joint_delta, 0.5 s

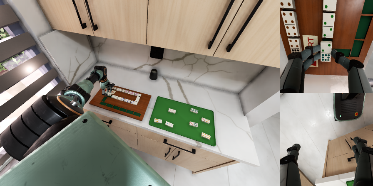R joints -34 7 140 0 -106 -83, 228 -271 119, 0 -10 -99, 5 99 -10, 126, tips 0 -75 146, 12 74 147, -12 74 147. L joints 18 48 45 46 -77 -12, 410 657 51, 0 0 -100, -94 -34 0, 22, tips 0 19 146, 12 -21 147, -12 -20 147. Torso joints 945. Base. Head 40 50. Camera 111 52 783, 49 42 -76, 64 -77 0

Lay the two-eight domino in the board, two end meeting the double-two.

Ri500500500m500500500 L498499505499498504485t500490497i500507498m500508498 B500500500 E499500
